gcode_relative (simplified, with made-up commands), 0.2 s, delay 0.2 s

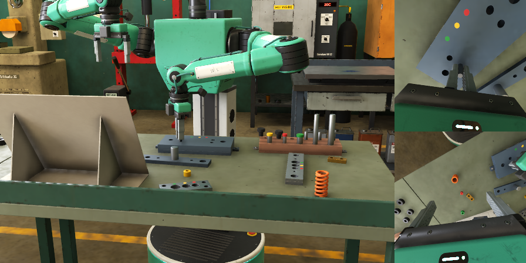R 483 -133 307, 0 0 -100, 0 100 0, 110. L 477 123 51, 1 -1 -100, 70 71 0, 11. Base. Camera 1781 804 474, -87 -41 -27, -42 91 -2

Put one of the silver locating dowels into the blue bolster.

T2 G91 G1 X-0.1 Y0.1 Z2.0 A-0.1 B-0.3 C0.0 S25.6
